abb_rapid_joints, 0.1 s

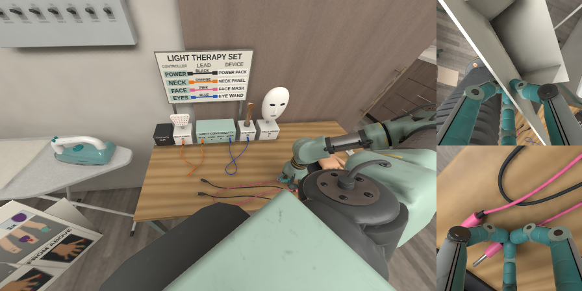R joints 64 102 -112 126 76 -62 57, 171 -505 856, -4 -6 -100, 100 -8 -3, 3, tips 0 -10 132, 8 5 130, -8 5 132. L joints 108 81 -84 120 -130 139 8, 345 425 1166, 4 1 -100, 94 34 4, 0, tips 0 9 145, 5 -4 145, -5 -5 145. Torso joints 449. Base. Head -35 48. Camera 88 -45 1482, 55 -38 -74, -57 -82 0
T_ROB_R: MoveAbsJ [63.7,101.5,-112.0,125.7,76.0,-62.0,56.6], vmax, fine, tool0;
T_ROB_R: g_MoveTo 3.3;
T_ROB_R: Set_thumb [0.0,-9.9,132.0];
T_ROB_R: Set_index [8.2,5.2,130.3];
T_ROB_R: Set_middle [-7.8,5.3,132.1];
T_ROB_L: MoveAbsJ [108.2,81.2,-83.6,120.0,-129.7,138.6,8.0], vmax, fine, tool0;
T_ROB_L: g_MoveTo 0.0;
T_ROB_L: Set_thumb [0.0,8.7,145.4];
T_ROB_L: Set_index [4.8,-4.4,145.3];
T_ROB_L: Set_middle [-4.8,-4.6,145.3];
Set_torso [448.5];
Set_base [0.0,0.0,0.0];
Set_head [-35.1,48.0];

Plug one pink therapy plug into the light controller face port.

T_ROB_R: MoveAbsJ [64.2,103.2,-106.5,128.7,81.6,-67.6,51.5], vmax, fine, tool0;
T_ROB_R: g_MoveTo 0.0;
T_ROB_R: Set_thumb [0.0,-6.9,131.0];
T_ROB_R: Set_index [7.1,4.2,130.3];
T_ROB_R: Set_middle [-4.8,2.3,130.1];
T_ROB_L: MoveAbsJ [108.3,81.2,-83.5,120.1,-129.7,138.6,7.9], vmax, fine, tool0;
T_ROB_L: g_MoveTo 29.5;
T_ROB_L: Set_thumb [0.0,-14.9,129.7];
T_ROB_L: Set_index [-22.6,13.6,119.9];
T_ROB_L: Set_middle [22.6,13.5,119.9];
Set_base [0.0,-0.1,0.0];
